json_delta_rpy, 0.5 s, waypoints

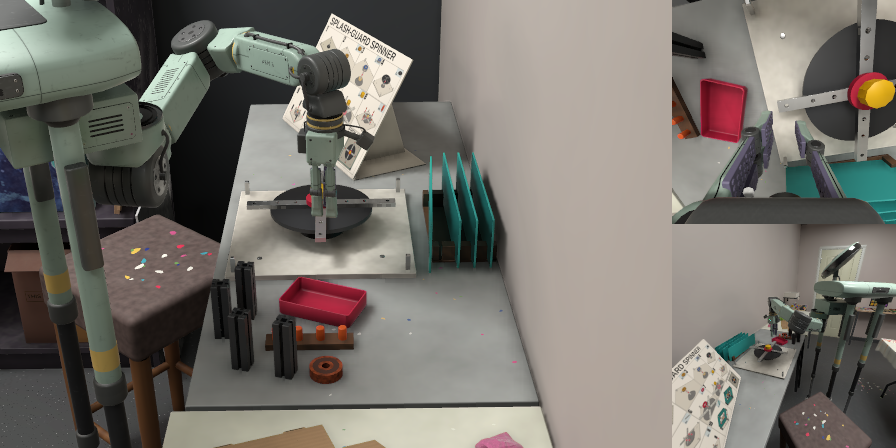R 548 -104 128, 0 1 -100, 65 76 0, 28. Base. Camera -196 -1456 908, 43 77 -47, 87 -50 -2

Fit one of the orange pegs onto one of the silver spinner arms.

{"arm": {"position": {"x": -80.5, "y": -178.2, "z": -28.4}, "rotation": {"roll": -0.5, "pitch": 0.1, "yaw": 8.6}}, "base": {"forward": 0.1, "left": 0.0, "turn_left": 0.0}}
